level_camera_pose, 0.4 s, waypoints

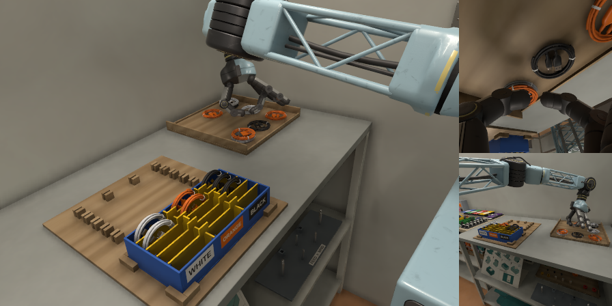R 38 413 990, 20 91 -37, 98 -18 8, 13, tips 0 -19 158, 30 122 159, 0 17 160, -30 125 157. Base. Camera 1339, -3 49 87, 100 5 0
R510603498520591463598482508013t500500500i500500500m500500500r500500500 B500500500

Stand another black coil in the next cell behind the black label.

R510605504511590457598483489013i500504496
